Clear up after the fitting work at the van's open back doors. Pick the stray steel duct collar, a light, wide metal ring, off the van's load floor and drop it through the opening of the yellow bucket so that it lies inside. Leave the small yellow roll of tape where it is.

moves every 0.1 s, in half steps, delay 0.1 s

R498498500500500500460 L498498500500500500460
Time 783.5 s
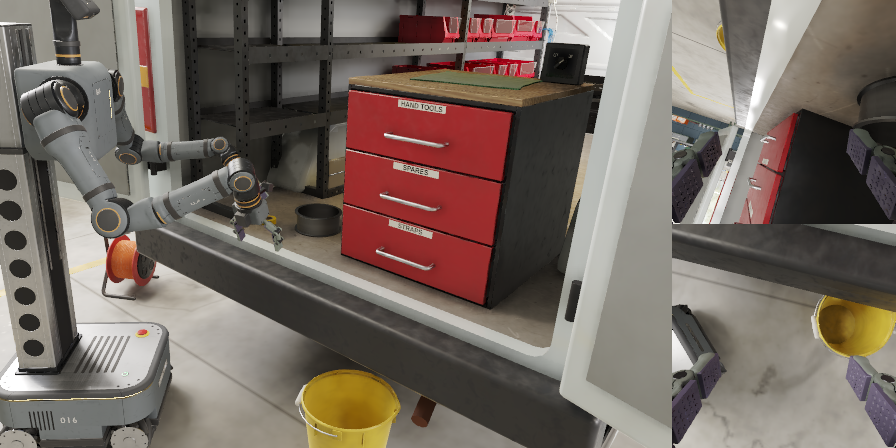C521 R455646597515592536589503455106e371621570 L438651711561564453538529588106e322619737

R502490502500502498460 L498498500508502497460
R507476507500506498460 L498498500517504492460
R516452514502512496460 L500496502537508486460
R525428523501516494460 L503494506556514480460
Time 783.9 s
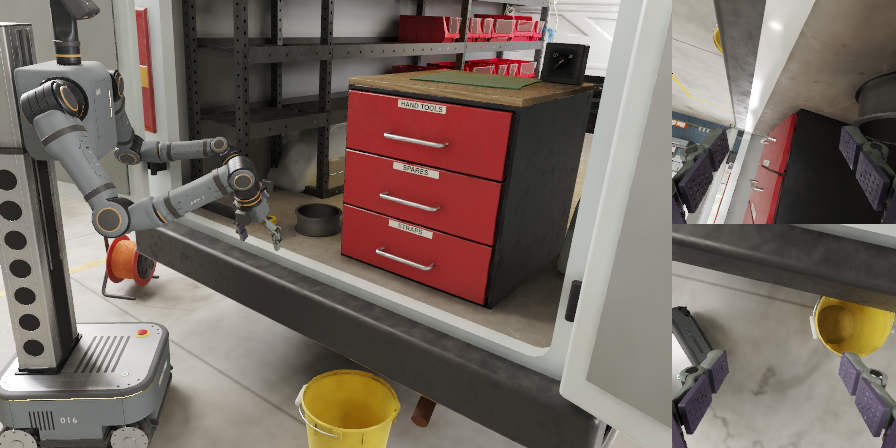C521 R456643598517592536588502453084e372621571 L438651711562565457541520589084e322620736

R531410529503520490470 L507490511572520478470
R536402532503522490500 L512486517580524481500
R536400534503524490500 L516480520583528485500
R536398534503524490500 L519476524583532491500
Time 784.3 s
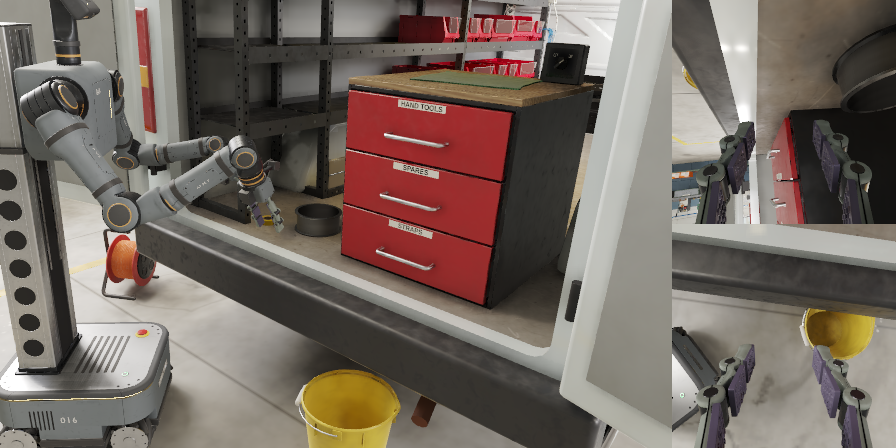C521 R461630602524591534583499444054e376619575 L440650713566571475550484585054e322622732

R536398536503524488500 L521472530584534497500
R536398534505524487500 L526466533583538501500
R536396534505522487500 L529462539581540505500
R536398534505522489500 L533458543580542509500
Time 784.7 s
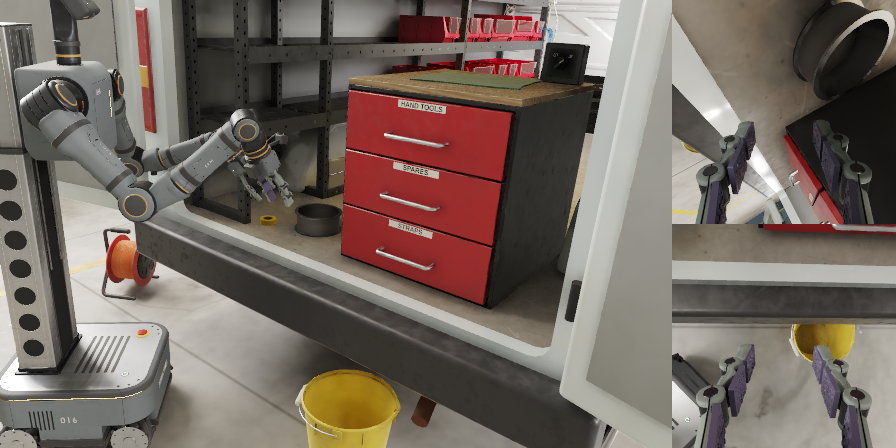C521 R468612608536588532573495432054e384613584 L444645719565576499566445552054e330627721

R536398534507522489500 L537456546578544513500
R536398534507522487500 L540450548576544518500
R536396534507522487500 L544446551575546520500
R536396534507522487500 L546442555573548522500
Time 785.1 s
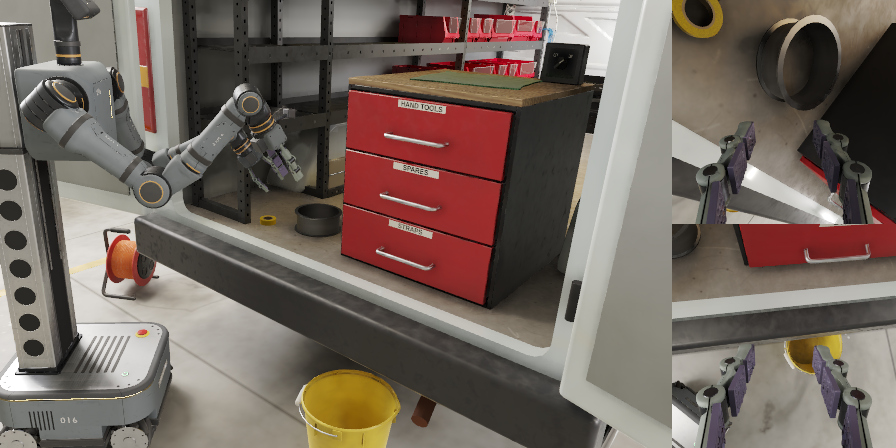C521 R474598613543585530565493425054e390607589 L450639726561578514577438513054e339628717

R536396534507520487500 L549440559571550526500
R536396534507520487500 L551436563572552528500
R536396532509520487500 L556432564570552530500
R536398532509520487500 L558428568568552533500
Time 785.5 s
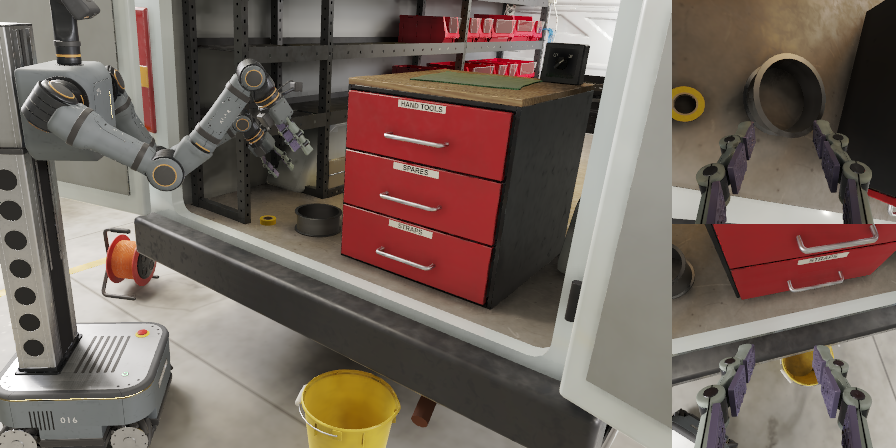C521 R481580619553580527554492416054e397595598 L459628737555577531582457463054e356622714

R534402532509518487500 L558426568564550533500
R532406531509516487500 L556428566558548532500
R525422525507514489500 L548438555547540527500
R518442516505510491500 L537454540534530518500
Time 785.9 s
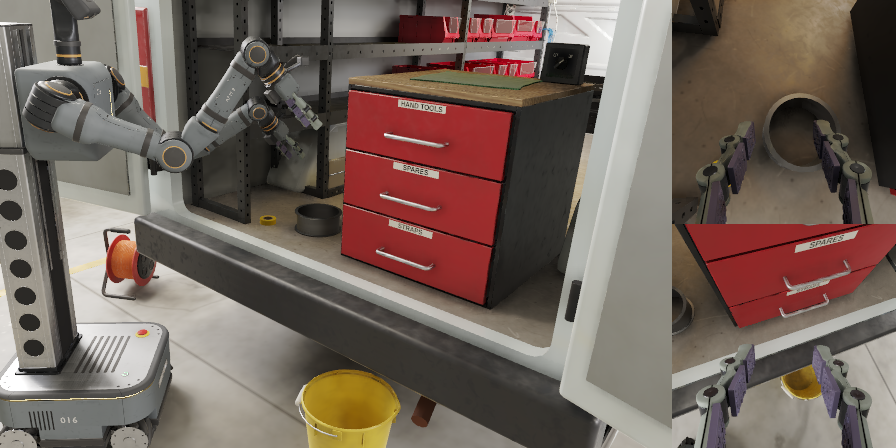C521 R486565625561575525546493411054e401584603 L469618747551575542573489432054e368614714

R509464509504506496500 L521470526521518512500
hold
L502492504506504501500
L500496500
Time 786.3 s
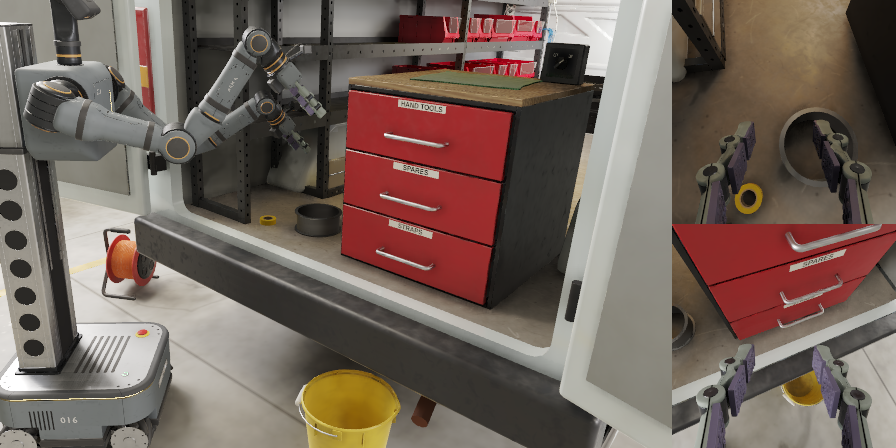C521 R488560626563574525543493410054e401581604 L472614751551574545567499426054e372611715

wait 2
R498498498
hold
R498496496 L498496498
L496494496
R496496496
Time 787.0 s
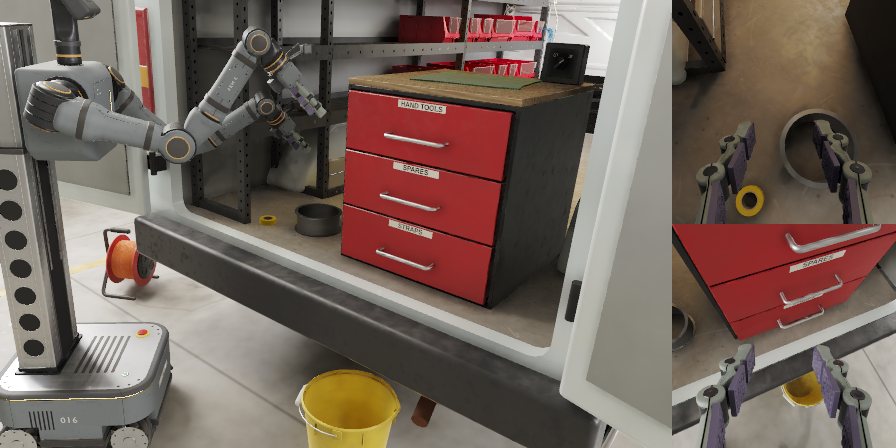C521 R488560626563574525543493410054e401581603 L472614751551573545567499426054e371611715

hold
L498498498
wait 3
R498504498e500506500 L498504500e504504500
R498516498e500518500 L498514500e504514500
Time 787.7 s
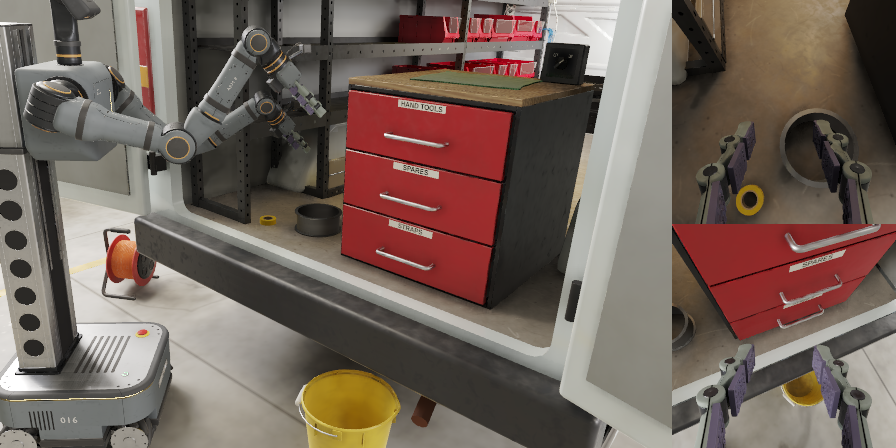C521 R488560626563574525543493410054e401581603 L472614750551573545567499426054e371611715

R498530498e500532500 L498530500e504530500
R498546498e500546500 L498544498e502544500
R498558498e498556500 L498556498e500552498
R498562498e498562500 L498562498e500554498
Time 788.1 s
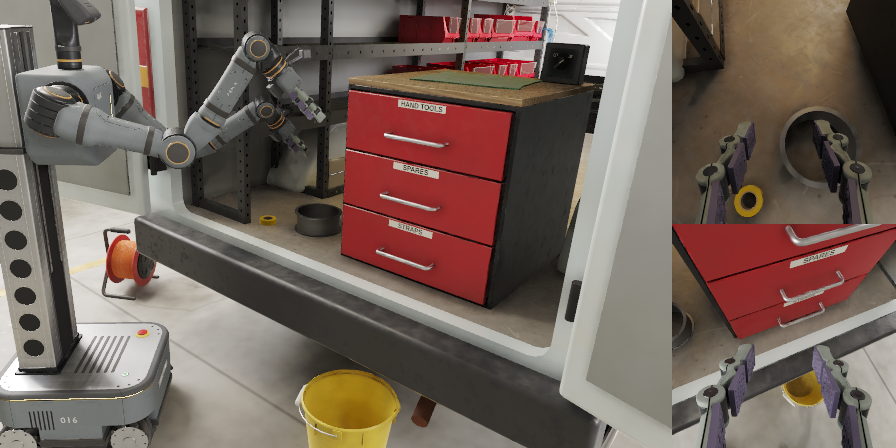C521 R488566626563574525543493410054e401588603 L472619751551573545567499426054e371617715

R498558498e498558500 L498558498e500554498
R498554498e500556500 L498556498e502552500
R498550498e500552500 L498550498e504550500
R498552498e500552500 L498550498e504550500
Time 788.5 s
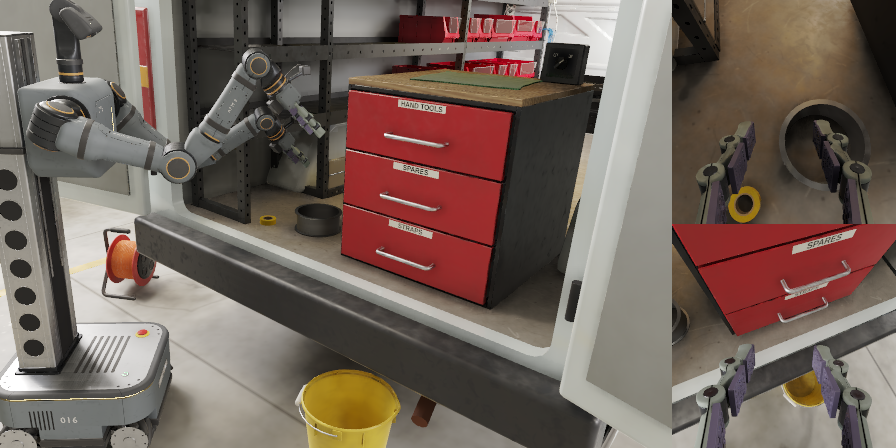C521 R488576626563574525543493410054e401597603 L472629751551573545567499426054e371626715

R498550500e500550500 L498548498e504550500
R498552500e500552500 L498550498e504550500
R498550498e502552500 L498548498e504550500
R498550498e502552498 L500550500e504552500
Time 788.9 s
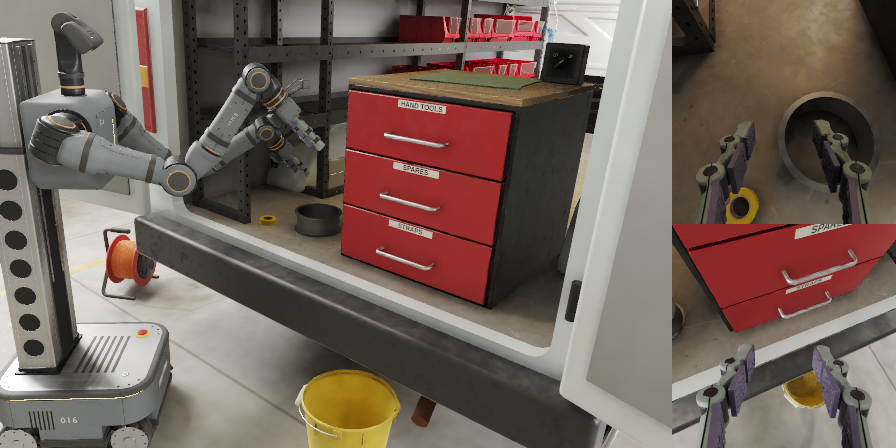C521 R488584626563574525543493410054e401606604 L472638750551573545567499426054e371635715

R498552498e502554498 L500552500e504552500
R498552498e502554500 L498552500e504552500
R498552498e500554500 L498552498e502554500
R498552498e500554500 L498552498e502554500
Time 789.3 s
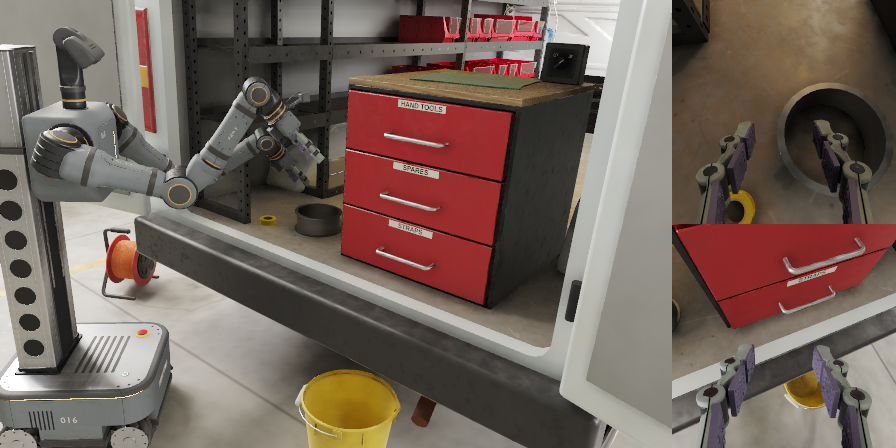C521 R488592626563574525543493410054e401613604 L472646751551573545567499426054e371641715

R498552498e500554500 L498552498e502554500
R498552498e502554500 L498550498e504552500
R498548498e502550500 L498548498e504552500
R498540498e504544500 L498540498e508548501
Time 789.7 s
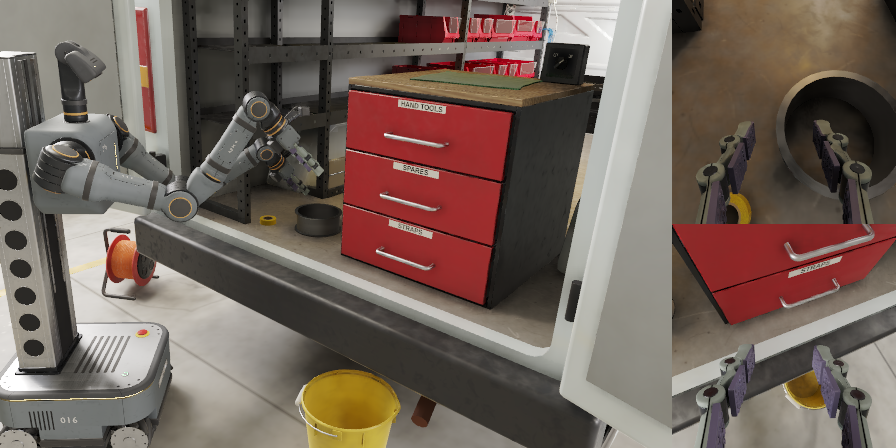C521 R488602626563574525543493410054e401624603 L472656750551573545567499426054e371652715

R498528498e504532500 L498526498e506536501
L500512500
hold
R498500498
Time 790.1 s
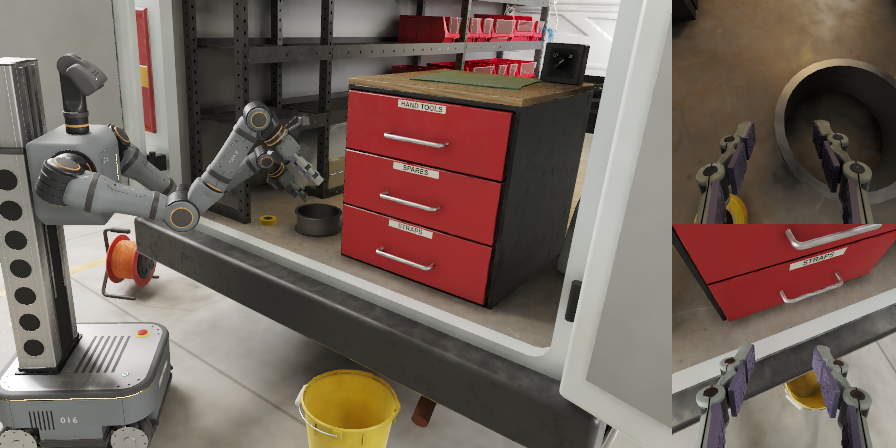C521 R488606626563574525543493410054e402627603 L472660750551573545567499426054e372657715

L498500498
hold
hold
L503514510
L509532523
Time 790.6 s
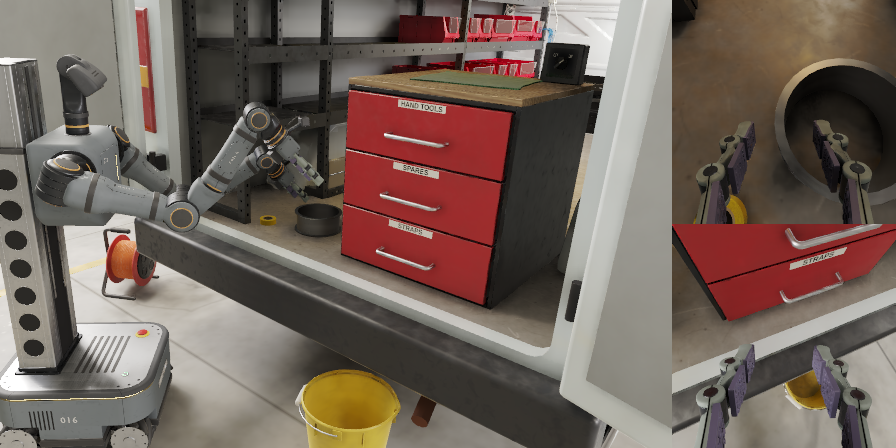C521 R488607626563574525543493410054e402627603 L472660750551573545567499426054e371657715

L518552532498500500500
L524564534
L530570531
L529568527
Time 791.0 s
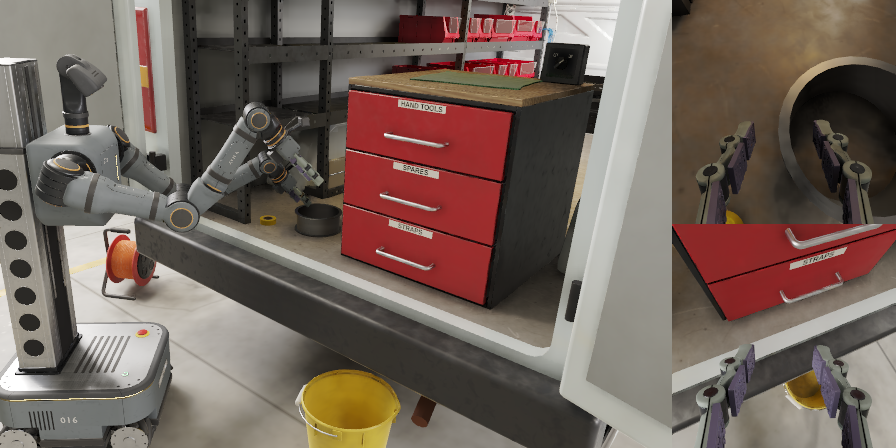C521 R488607626563574525543493410054e402628603 L475669755551574545567499426054e371656717

L525556521
L516540514
L509522507
hold
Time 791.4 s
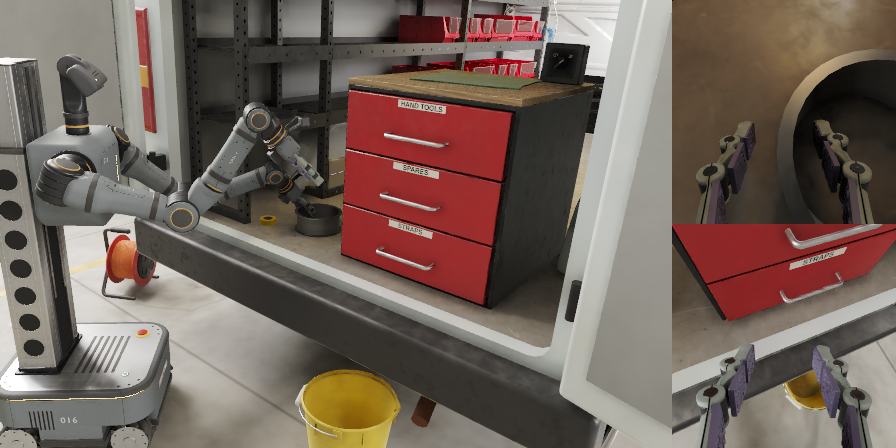C521 R488607626563574525543493410054e401628603 L479678759551574545567499426054e373655717

L500500500
L498498498500500500460
L498498498500500500460
L498498498500500500460
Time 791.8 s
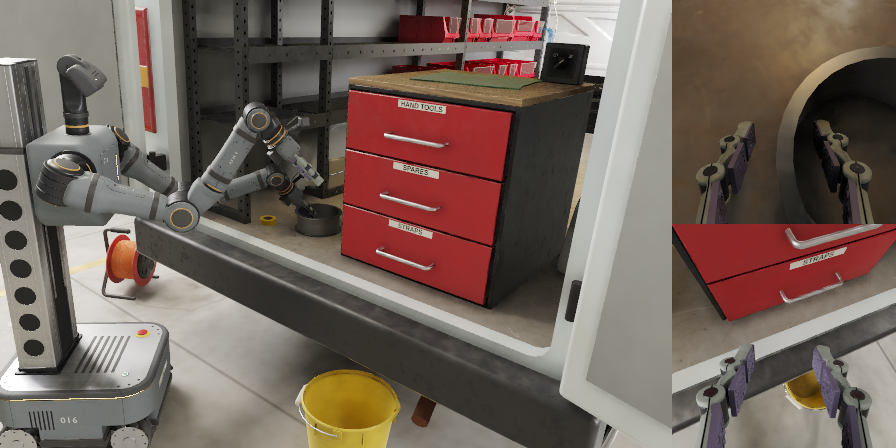C521 R488607626563574525543493410054e401628603 L479679759551574545567499426053e373655717

L498498500502500500460
L498498500502500500460
hold
L498496498500500500500
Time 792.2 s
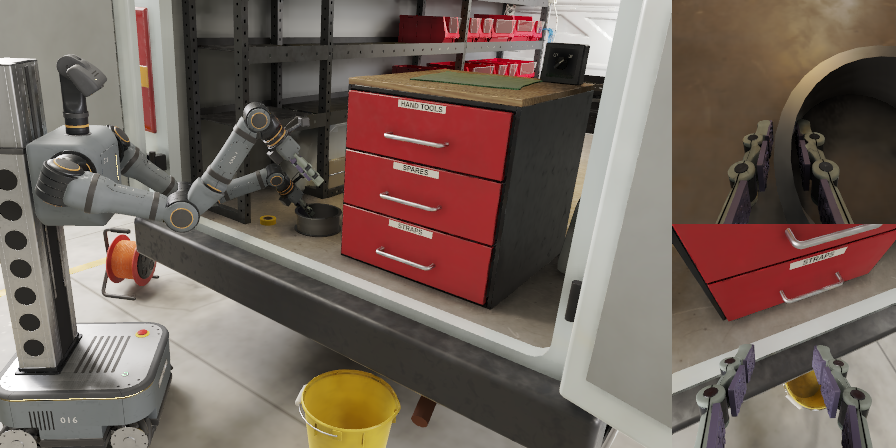C521 R488607626563574525543493410054e401628603 L479679759551573545567499426015e372655717

hold
L500496498
hold
hold
hold
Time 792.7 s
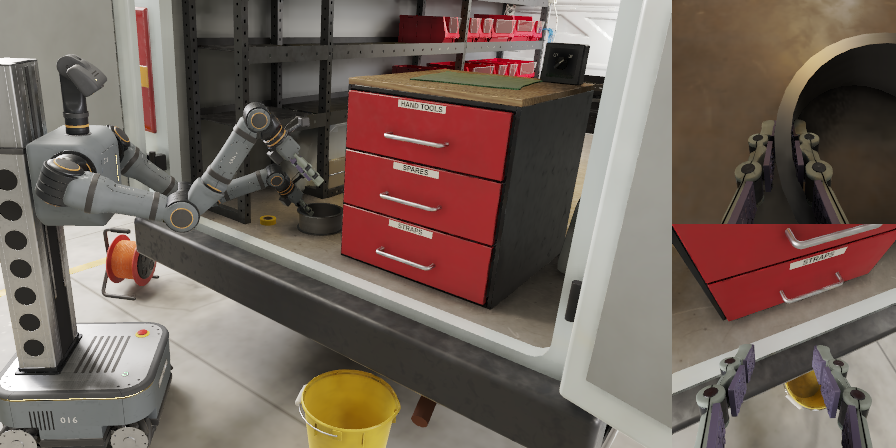C521 R488607626563574525543493410054e401628603 L479679759550573545567500426013e373655716

hold
hold
L500494500
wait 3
L498494498
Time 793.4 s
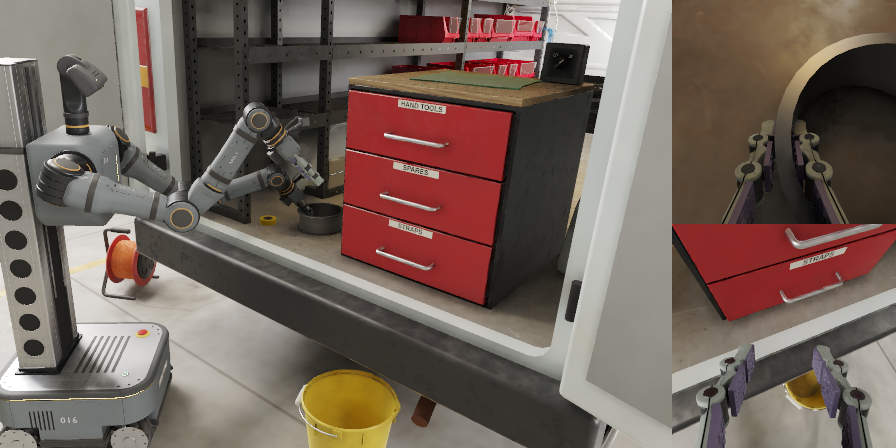C521 R488607626563574525543493410054e401628603 L480679759551574545567500426013e373655717

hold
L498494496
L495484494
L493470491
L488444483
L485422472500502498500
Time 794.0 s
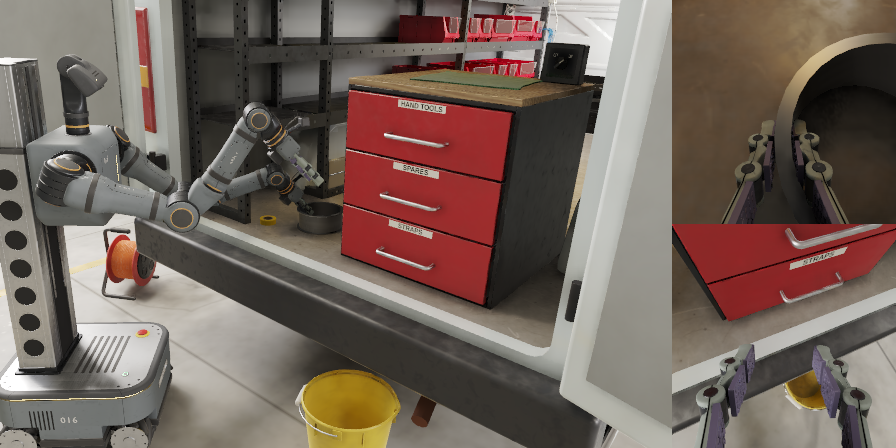C521 R488607626563574525543493410054e401628603 L479677759551573545567500426013e373655716

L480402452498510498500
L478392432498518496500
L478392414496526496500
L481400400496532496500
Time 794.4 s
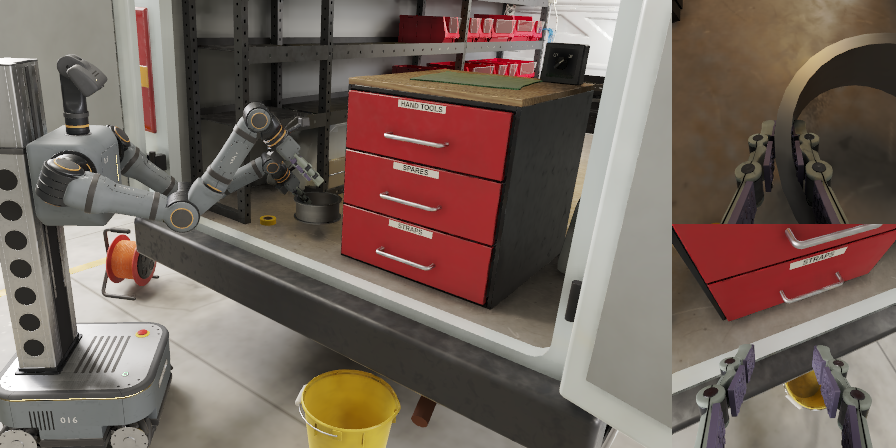C521 R488607626563574525543493410054e401628603 L476662751554573541562498422008e373656715

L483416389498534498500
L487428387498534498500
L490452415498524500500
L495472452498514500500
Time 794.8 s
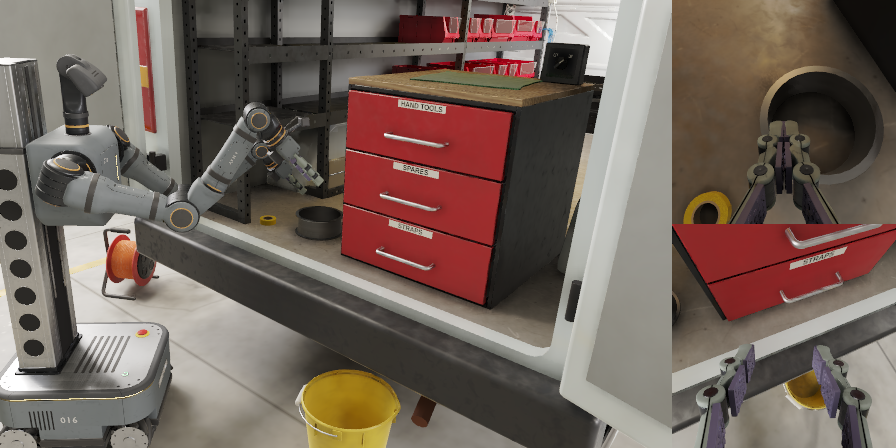C521 R488607626563574525543493410054e401628603 L474648734562573530547496412000e374656709

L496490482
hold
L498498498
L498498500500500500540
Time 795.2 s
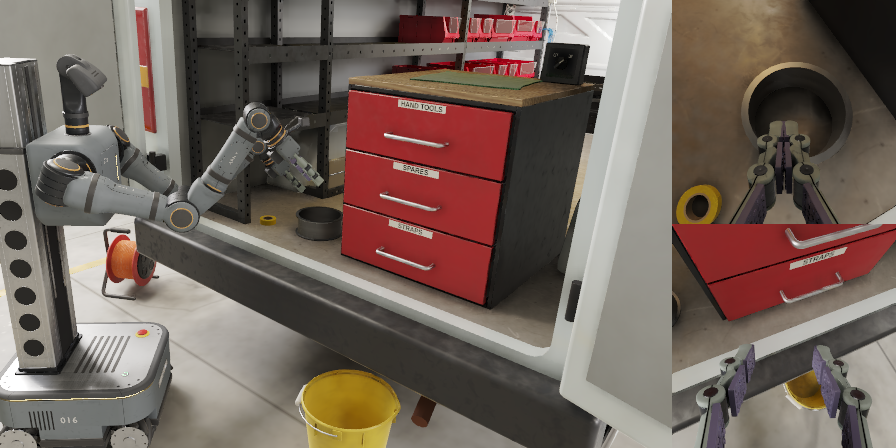C521 R488607626563574525543493410054e401628603 L473646730563573527544496410000e375656709

L499512512502496500540
L501530528502494502540
L503550544502490502540
L506564556502488502540
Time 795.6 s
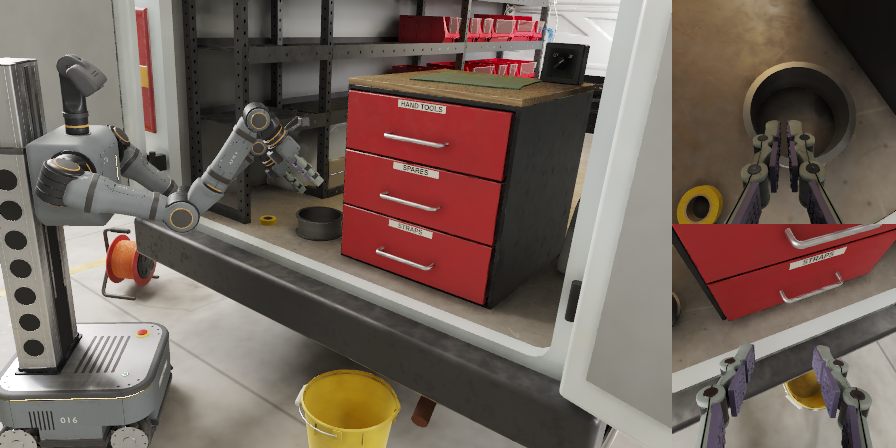C521 R488607626563574525543493410054e401628603 L473649733562573529545497411017e374657710

L509574559504486502530
L511576561504486502500
L516580555504488502500
L522582550
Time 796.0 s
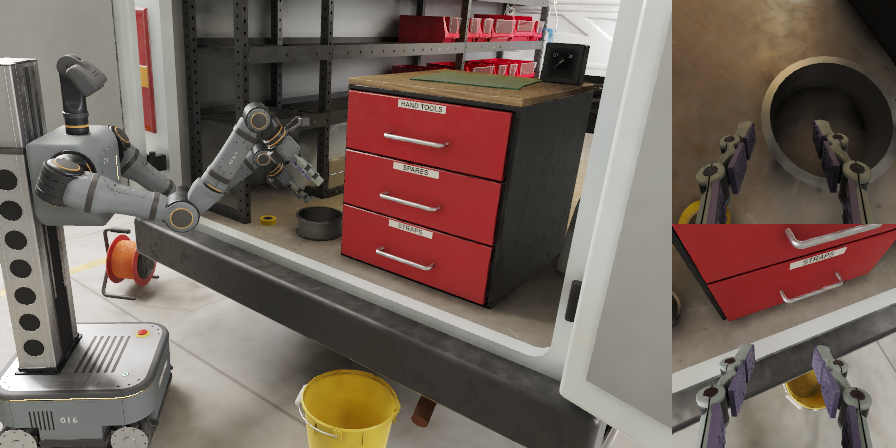C521 R488607626563574525543493410054e401628603 L475661742559573535552499415054e371658714

L529582541
L534580532502498500500
L531566523
L524550515
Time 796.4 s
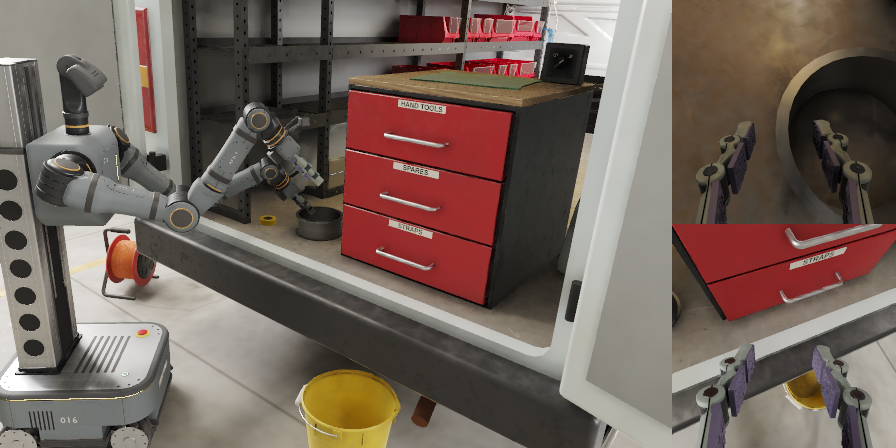C521 R488607626563574525543493410054e401628603 L480674749557573537554500416054e372657714

L513528509
hold
hold
L500498498500500500460
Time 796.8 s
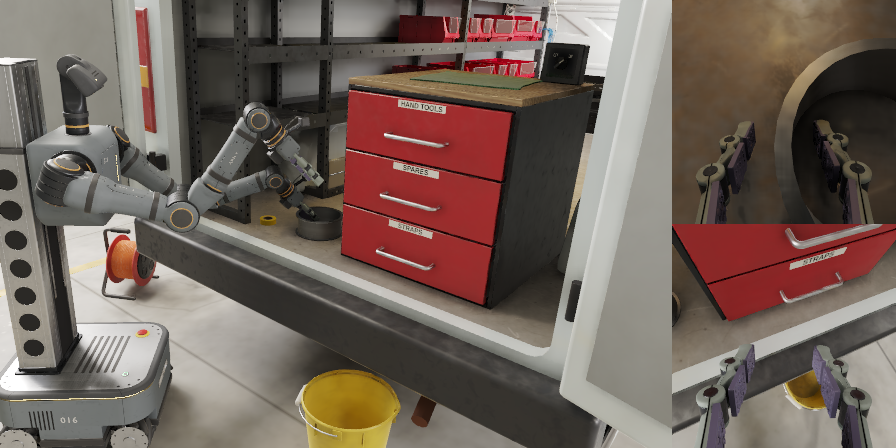C521 R488607626563574525543493410054e401628603 L483680751557573537554500416054e372656714

L498496498500500500460
L500496498500500500460
hold
L498498498500500500460
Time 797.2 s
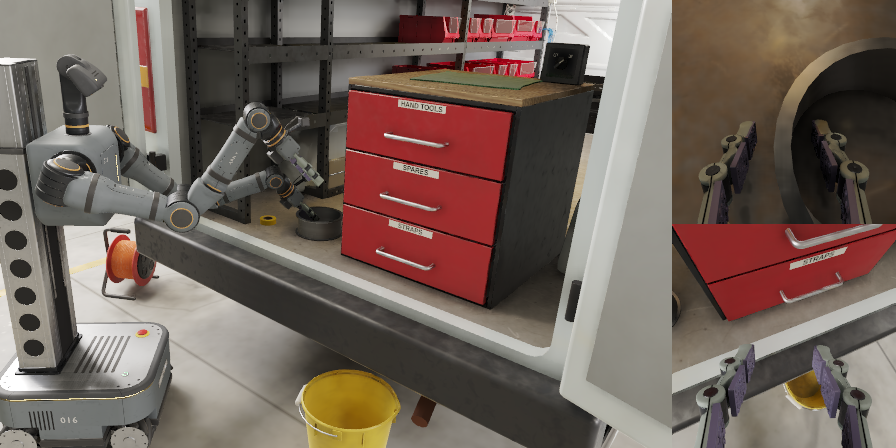C521 R488607626563574525543493410054e401628603 L483680751557573537554500416041e372656714

L498498498500500500465
hold
hold
hold
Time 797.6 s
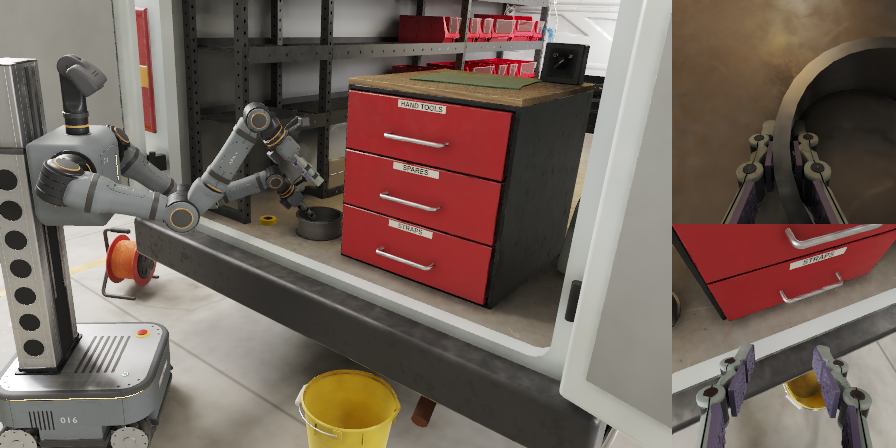C521 R488607626563574525543493410054e401628603 L483680751557573537554500416010e372656714

hold
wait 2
L496484498
L493470495
L486440483
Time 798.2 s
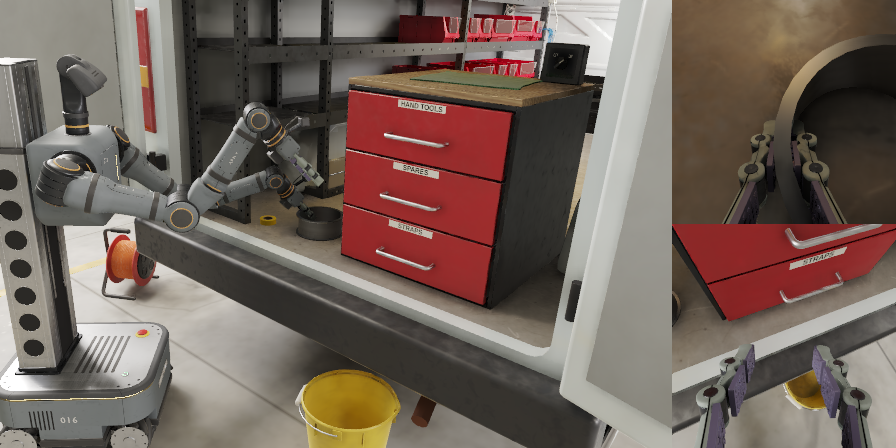C521 R488607626563574525543493410054e401628603 L483679751557573537554501416009e372656714

L481416472498502498500
L476394452498508498500
L474384434496514498500
L474384414496520500500
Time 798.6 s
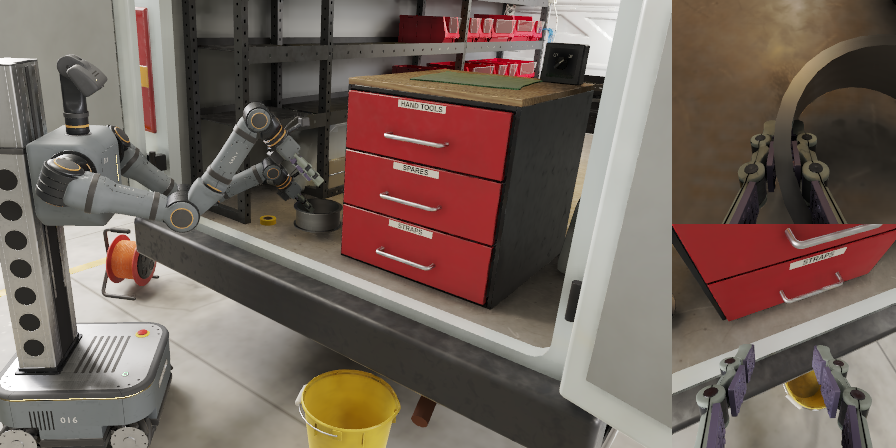C521 R488607626563574525543493410054e401628603 L480667746558573536552500415009e373656713

L475390400496524500500
L477400388494528501500
L480410379494530501500
L487418371492532501500
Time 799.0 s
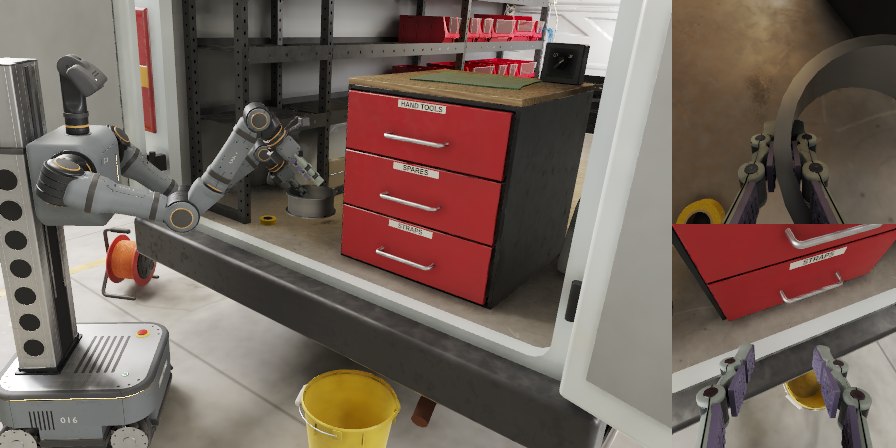C521 R488607626563574525543493410054e401628603 L476650731562574526540499409009e376655707

L493426366492534501500
L503430363492534501500
L510436360492534501500
L520440361492534501500
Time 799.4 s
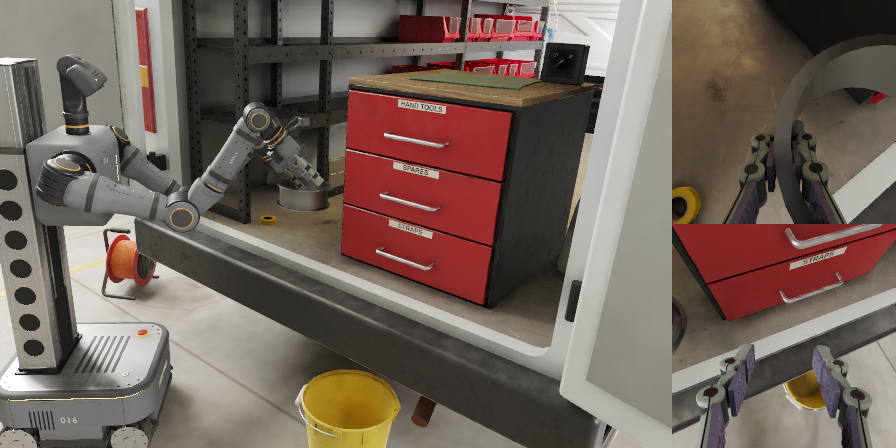C521 R488607626563574525543493410054e401628603 L475640712564575514526497403009e380653699

L530446360492532501500
L539452363492530501500
L545456364492526499500
L546462372492524499500
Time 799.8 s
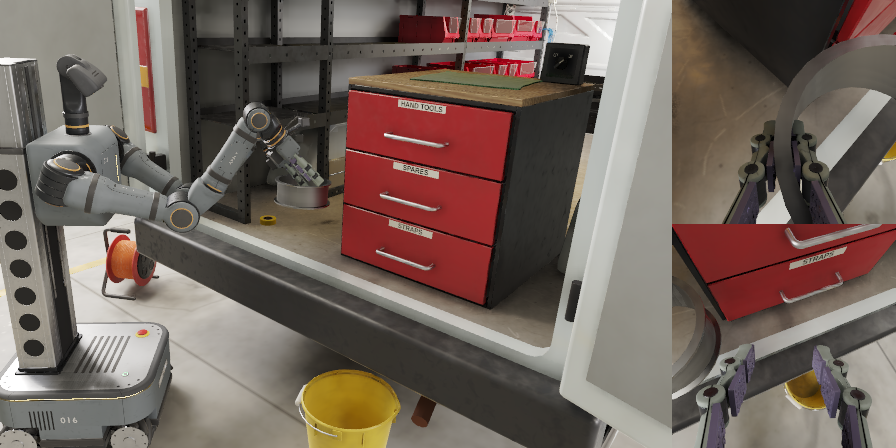C521 R488607625563574525543493410054e401628603 L481631687564577499507493400009e386642683

L545468384494520499500
L536474409494514499500
L525482437496510498500
L512488466
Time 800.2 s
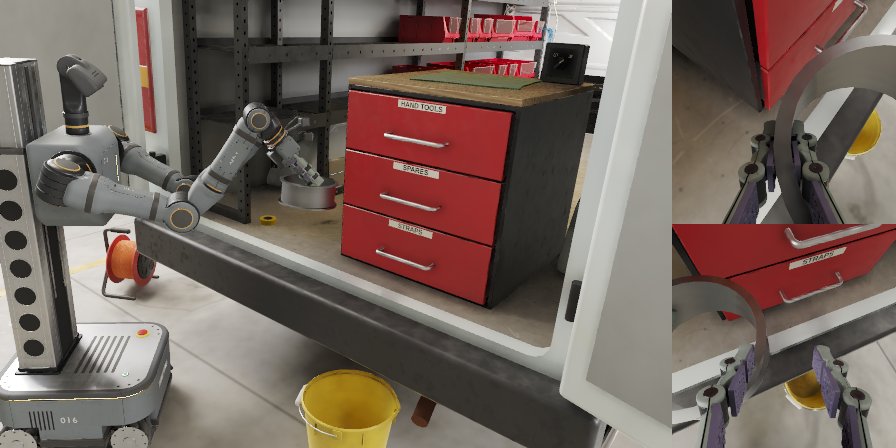C521 R488607625563574525543493410054e401628603 L487627671564577491497491400009e389635678

L504494485
hold
hold
hold
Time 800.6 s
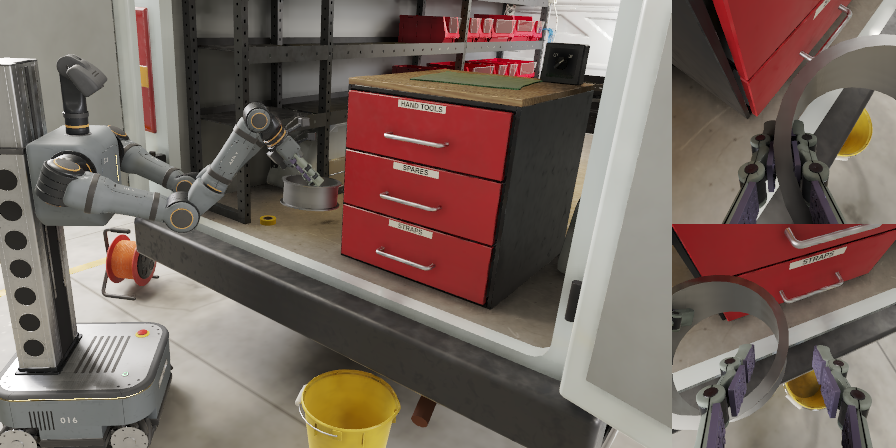C521 R488607625563574525543494410054e401628603 L489626667564576489495490401009e390633676

hold
hold
L496498502498500500500
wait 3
R511516507
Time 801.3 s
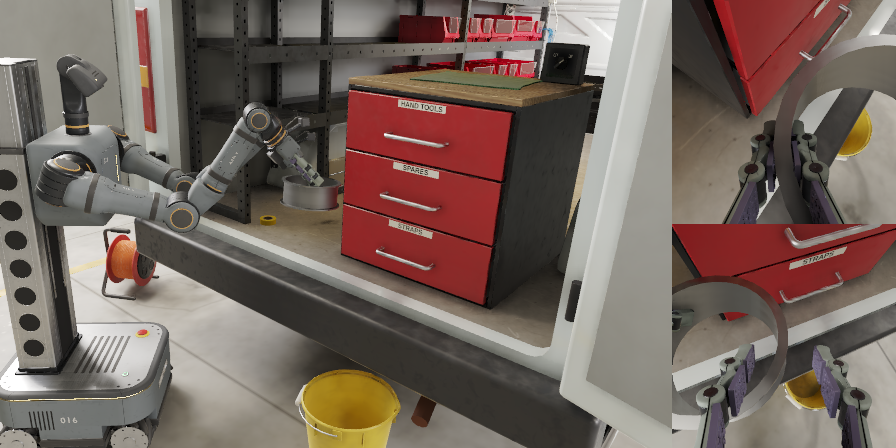C521 R488607625563574525543493410054e401628603 L489626667564576489495490401009e390633676

R526538515
R538562520
R543574521
R536566516
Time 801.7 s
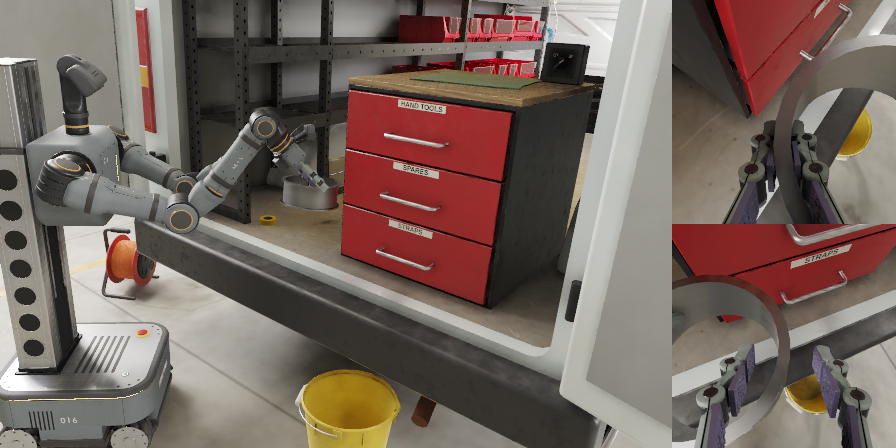C521 R493615628562574525543494410054e401630604 L489626667564576489495490401009e390633676

R525550511 L496496500
R515528506
hold
hold
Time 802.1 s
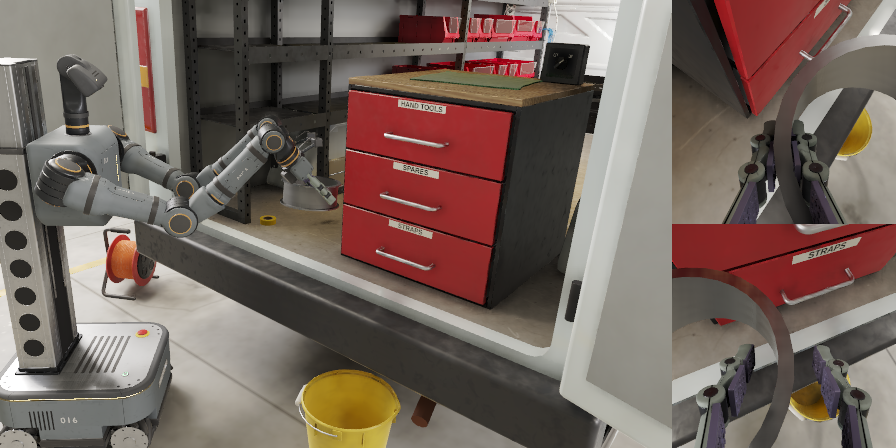C521 R497622630563574525543494410054e400632604 L489626667564576489495490401009e390634676

R498498500500498498460
R498496500500498498460
R498496500500500498460
R498498500500500500460
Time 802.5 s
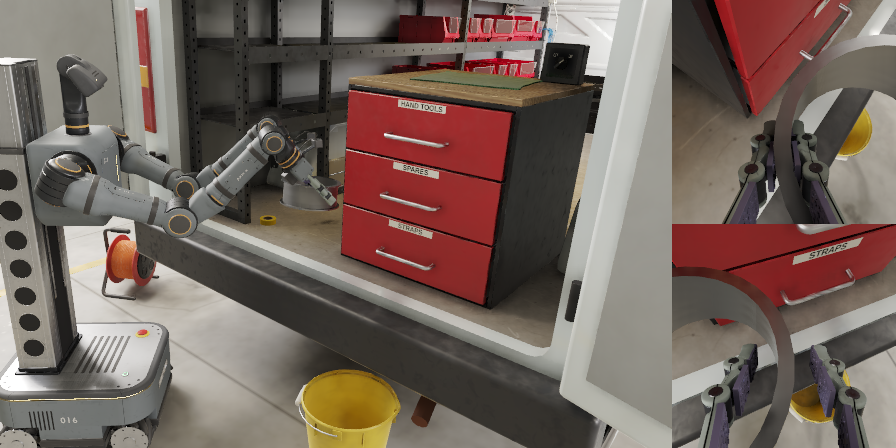C521 R497622630563574525544493410037e400632604 L489626667564576489495490401009e390634676

R496498500500500500463
hold
hold
hold
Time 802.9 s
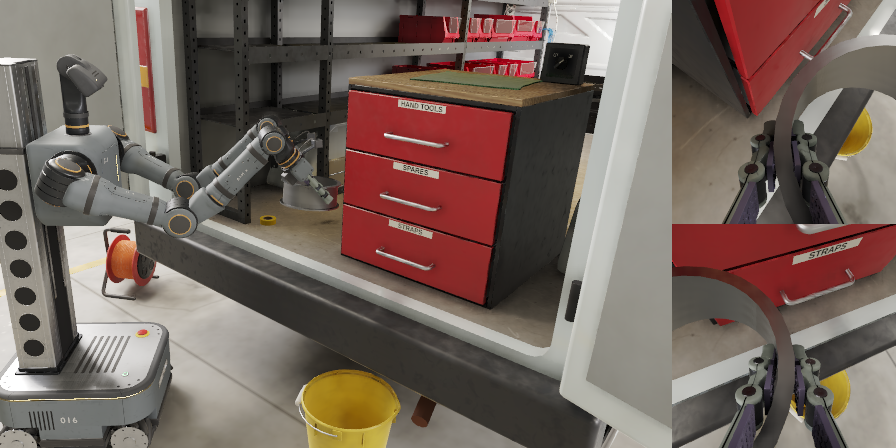C521 R497622630563574525544493410012e400632604 L489626667564576489495490401009e390633676

hold
R498496500502500500500
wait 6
R496496502
hold
hold
L498498498498500500531
R498496500
